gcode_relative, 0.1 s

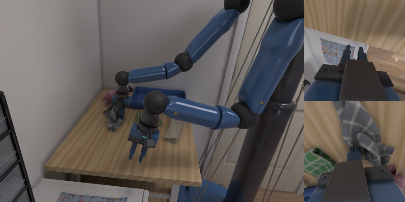R 606 -114 14, 3 -1 -100, 97 -25 3, 3. L 502 273 87, 24 0 -97, -97 9 -24, 26. Base. Camera 480 828 583, -3 -90 -44, -100 0 6

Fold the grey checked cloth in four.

T1 G91 G1 X0.0 Y0.0 Z0.0 A0.0 B0.0 C0.0 S3.7
